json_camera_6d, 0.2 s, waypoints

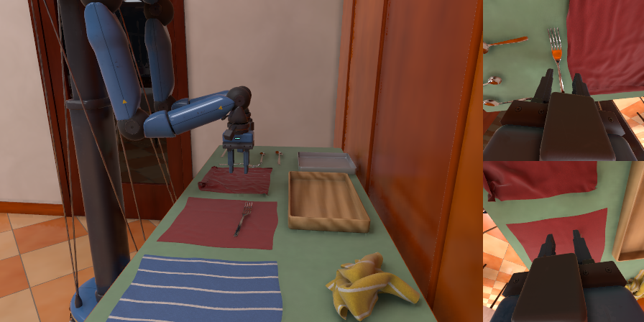R -9 26 1135, 1 96 29, 99 3 -13, 37. L 7 -56 1499, 1 96 29, -46 26 -85, 40. Base. Camera 468, -1 -96 -29
{"right": {"position": [-0.009, 0.026, 1.135], "rotation": [0.129, -0.292, 0.948, 0.992, 0.032, -0.126], "gripper": 0.037}, "left": {"position": [0.007, -0.056, 1.499], "rotation": [0.886, 0.122, -0.447, -0.463, 0.264, -0.846], "gripper": 0.040}, "base": [0.000, 0.000, 0.000]}

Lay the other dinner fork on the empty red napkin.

{"right": {"position": [-0.013, 0.025, 1.124], "rotation": [0.129, -0.290, 0.948, 0.992, 0.033, -0.125], "gripper": 0.037}, "left": {"position": [0.003, -0.058, 1.504], "rotation": [0.936, 0.096, -0.339, -0.352, 0.271, -0.896], "gripper": 0.040}, "base": [0.000, 0.000, 0.000]}
